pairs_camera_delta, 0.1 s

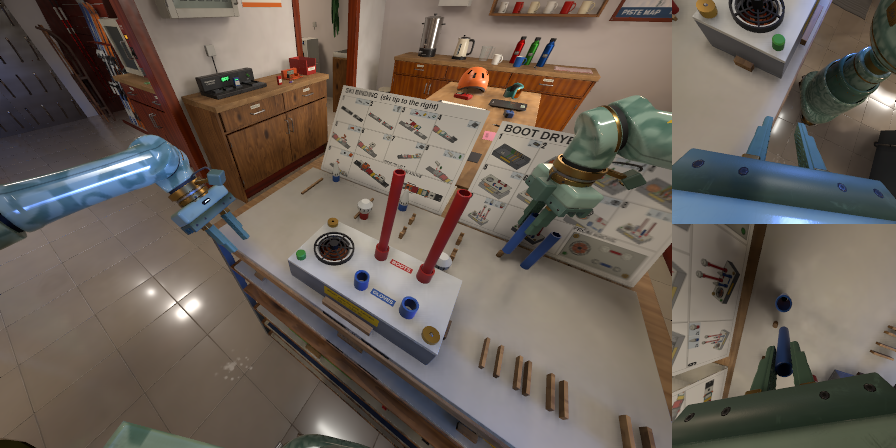R 425 2 492, 0 71 70, -5 70 -71, 19. L -225 38 509, 50 75 43, -38 64 -67, 32. Base. Camera 493, 0 -72 -70

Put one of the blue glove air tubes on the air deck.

R: position x=-20 y=+20 z=-43 rotation rx=-0.5 ry=-3.6 rz=-3.5 grip=-19 | L: position x=+0 y=+0 z=-1 | base forward=+0 left=+0 turn_left=+0.0
